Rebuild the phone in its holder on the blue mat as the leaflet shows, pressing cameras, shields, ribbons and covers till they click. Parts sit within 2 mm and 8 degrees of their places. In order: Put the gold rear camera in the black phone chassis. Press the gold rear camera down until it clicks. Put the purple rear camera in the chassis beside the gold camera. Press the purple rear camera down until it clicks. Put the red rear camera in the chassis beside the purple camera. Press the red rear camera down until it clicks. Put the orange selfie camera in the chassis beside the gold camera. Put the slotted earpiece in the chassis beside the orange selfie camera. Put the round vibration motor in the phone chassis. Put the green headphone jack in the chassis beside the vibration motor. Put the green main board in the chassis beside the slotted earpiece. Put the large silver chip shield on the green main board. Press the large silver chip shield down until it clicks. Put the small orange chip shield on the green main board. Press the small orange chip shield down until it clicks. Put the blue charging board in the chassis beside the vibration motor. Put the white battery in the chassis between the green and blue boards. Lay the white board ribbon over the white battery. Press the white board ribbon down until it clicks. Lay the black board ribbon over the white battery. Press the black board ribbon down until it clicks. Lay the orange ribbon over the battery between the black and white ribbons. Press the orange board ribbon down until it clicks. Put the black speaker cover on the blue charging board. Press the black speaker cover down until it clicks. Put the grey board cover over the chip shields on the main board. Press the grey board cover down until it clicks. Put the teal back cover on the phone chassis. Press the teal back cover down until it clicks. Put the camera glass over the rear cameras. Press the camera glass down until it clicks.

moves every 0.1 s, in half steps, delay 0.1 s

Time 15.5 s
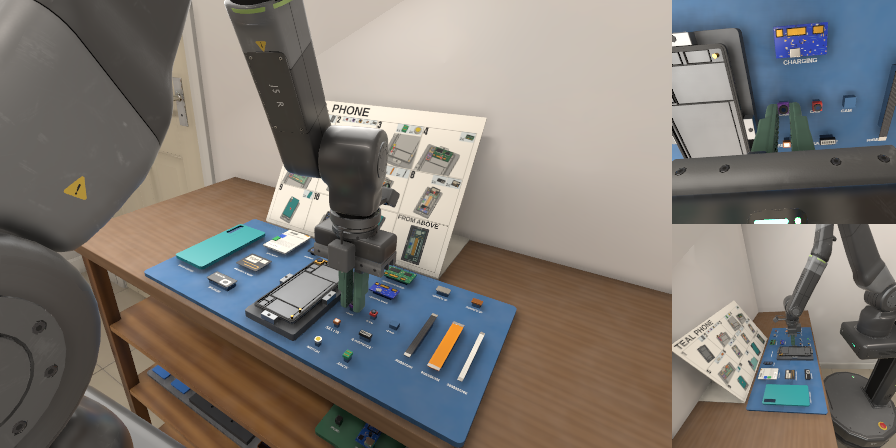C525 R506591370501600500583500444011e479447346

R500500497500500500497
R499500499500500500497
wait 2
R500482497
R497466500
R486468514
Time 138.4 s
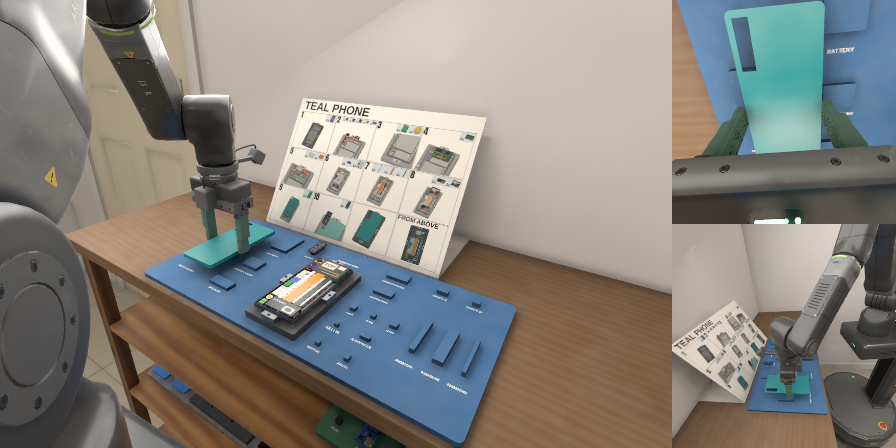C525 R450587409500600500583500444076e441452356

R582488427
R581492425
R579496427
R579498427
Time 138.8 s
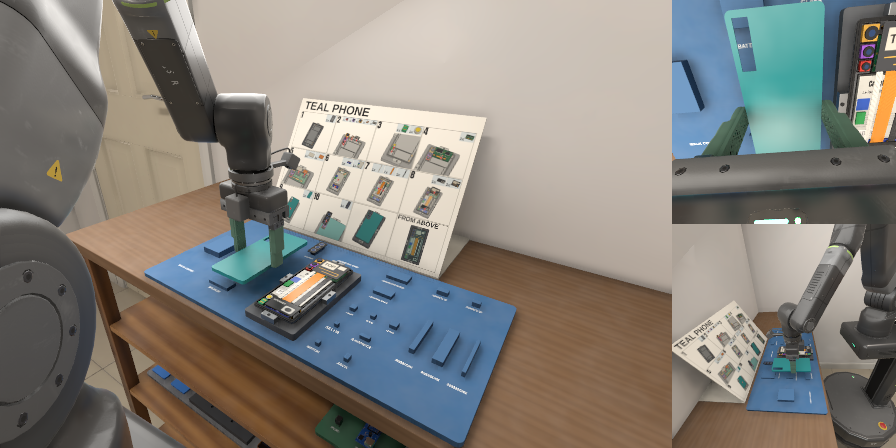C525 R468585393500600500583500444076e452445350

R577500430
R562502444
R541502462
R520500480
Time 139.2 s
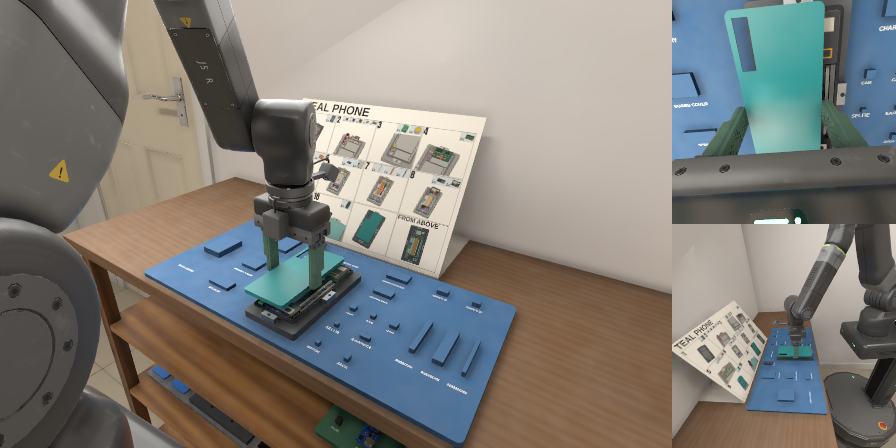C525 R484585378500600500583500444076e462442345

hold
hold
hold
hold
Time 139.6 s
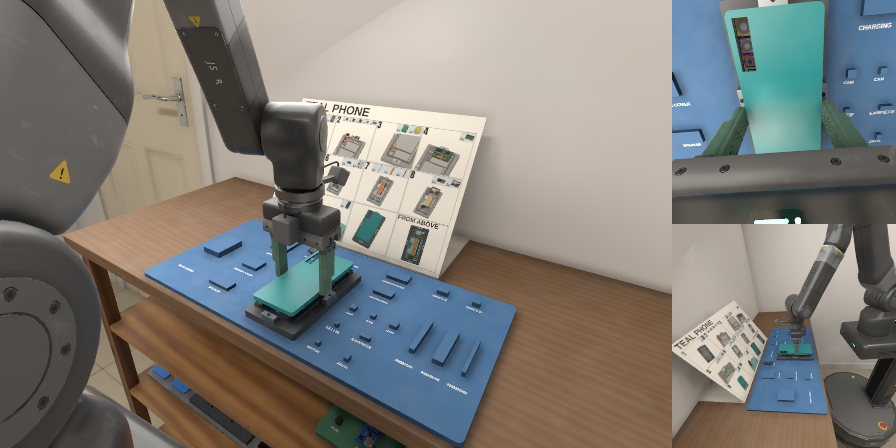C525 R487585376500600500583500444076e464442345

hold
R500504497
R500510497
R500510500
R500506500501502501510
